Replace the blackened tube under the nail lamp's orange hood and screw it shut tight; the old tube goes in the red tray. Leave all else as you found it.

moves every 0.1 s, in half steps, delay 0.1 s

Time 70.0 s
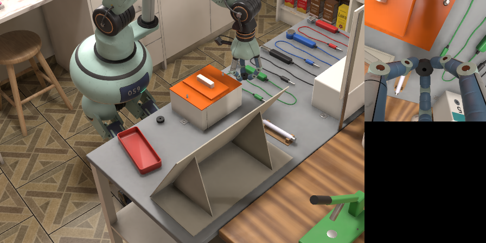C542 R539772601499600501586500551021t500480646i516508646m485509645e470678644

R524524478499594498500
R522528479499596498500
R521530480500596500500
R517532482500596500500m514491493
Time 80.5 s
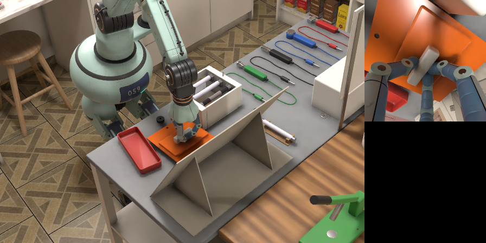C542 R487796558497600502567504426011t500481646i506509642m494509642e458685622

R500510500
R500510500
R500510500
R500508500
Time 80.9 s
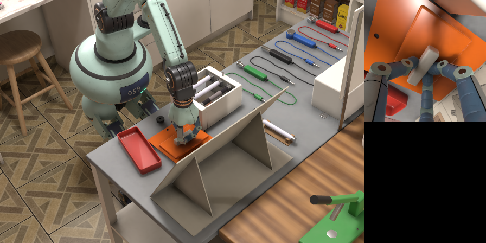C542 R487798558497600503567504426011t500481646i506509642m493509642e458686621

hold
R500500500
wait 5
Rt500514494i491491493m509491494
Rt500501500i499499500m501499500
Rt500498500i502501500m498501500
Rt500496500i503502500m497502500
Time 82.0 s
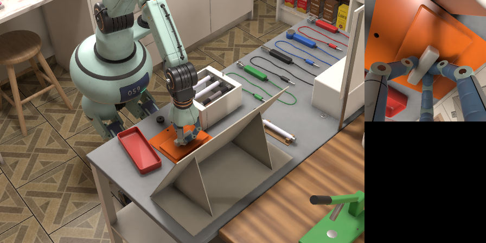C542 R487798558497600503567504426013t500479647i506510643m493509643e458686621

Rt500491499i512505501m490504501
Rt500490500i517506503m484505503
Rt500495500i515504503
Ri509501502m491502502
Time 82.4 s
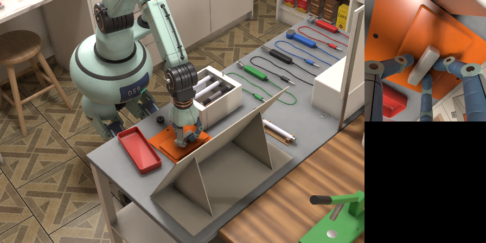C542 R487799558497600503567504426035t500470646i519514645m481513645e458686621

R500490500
R500470500t500501500i502500501m498500501
R501450502t500505500i498498501m502498501
R502436508499500498500i497498501
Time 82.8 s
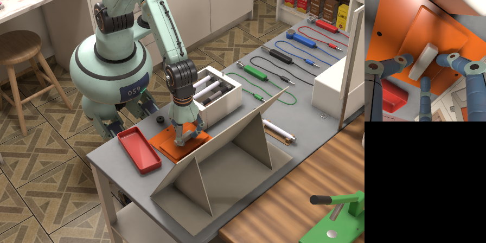C542 R488793558497600502567503426041t500472647i524514646m476514646e457683624

R510428517495500496500t500505500i496497500m504497500
R523424533494500494500t500508497i490494496m510494496
R536430548493500493500t500501500i498499500m502499500
R548446562492500491500
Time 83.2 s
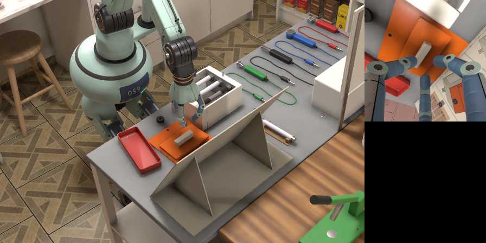C542 R492777565502600498567497426024t500479645i517510645m483510645e454675635

R553468571493500493500
R557484578493500493500
R560496578493500493500
R560500578493500493500i501500500
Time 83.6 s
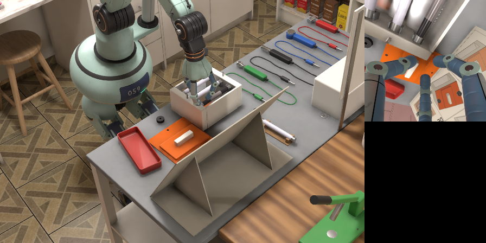C542 R503772579507599492567490426030t500476646i520511647m480511647e452670644

R554510573494500494500
R543530558496500493500
R530546538497500495500
R512550516498500497500
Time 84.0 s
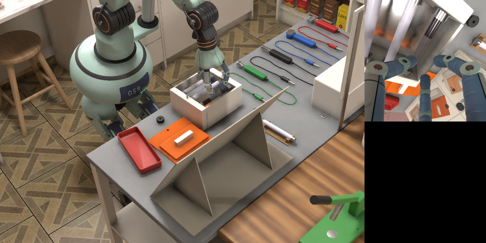C542 R514778594511599487566483427031t500476646i520511647m480512647e453668650

R502544503
R500534500
R500524500
hold
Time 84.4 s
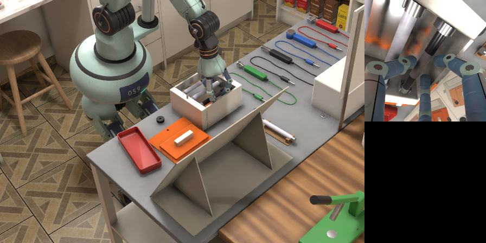C542 R514786595512598487566482427031t500476646i520511647m480511647e456669648

Ri500501500
hold
Rt500505500i495498500m504498500
hold
Rt500505500m505498500
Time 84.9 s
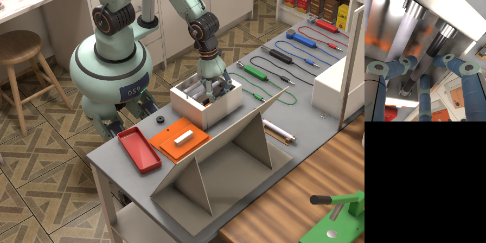C542 R514786595512598486566482427027t500479647i519510647m481510647e456670648

Rt500499500i495498500m505498500
Rt500499500i495497500m505497500
Ri495497500m505497500
Ri495496499m500499499
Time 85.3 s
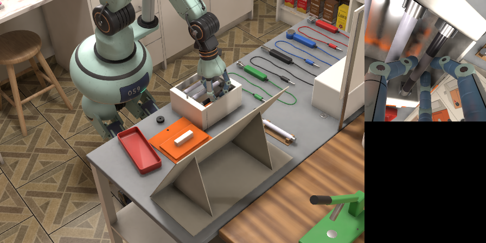C542 R514786594512598486566482427020t500478647i514508647m486508647e456670648

Rt500507498i492495496m507495496
Rt500521490i477486483m523486483
Rt500532480i466479467m536479468
Rt500535476i467477465m534477465
